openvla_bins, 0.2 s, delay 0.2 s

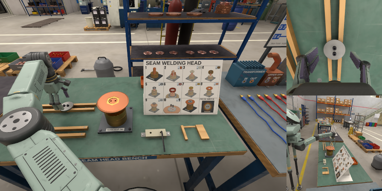R -453 35 697, 0 77 64, -4 -64 76, 92. Base. Head -4 40. Camera 537, 0 -77 -64

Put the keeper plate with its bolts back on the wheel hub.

128 130 130 128 128 128 196 128 128 128 128 128
